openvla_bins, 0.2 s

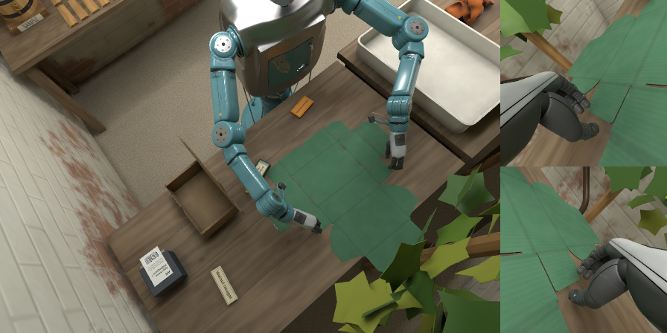R 212 215 1096, 27 41 87, 88 27 -40, 30, tips 15 24 124, 21 70 126, 5 70 125. L 535 -20 1148, 13 51 85, -9 -85 52, 30, tips 15 -24 124, 21 -69 126, 4 -69 125. Base. Camera 1927, -11 -36 -93

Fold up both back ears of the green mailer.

128 129 130 128 128 128 81 128 128 128 128 128 128 128 128 128 128 129 131 128 128 128 80 128 128 128 128 128 128 128 128 128 128 128 128
